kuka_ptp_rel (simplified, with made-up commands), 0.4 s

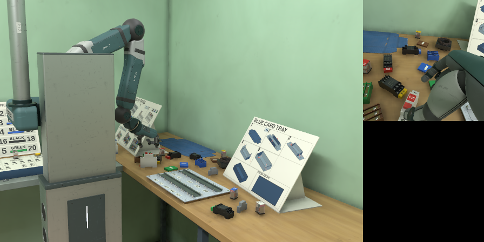R joints 81 56 139 -62 46, 155 -399 112, 47 -23 -85, -44 -90 0, 38, tips 15 10 125, 15 83 126, 6 44 74. Torso joints 792. Base. Camera -1361 363 556, 83 -52 -19, -52 -85 2

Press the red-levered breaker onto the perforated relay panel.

PTP_REL {A1 -1.24, A2 7.24, A3 -5.46, A4 -2.13, A5 0.44}
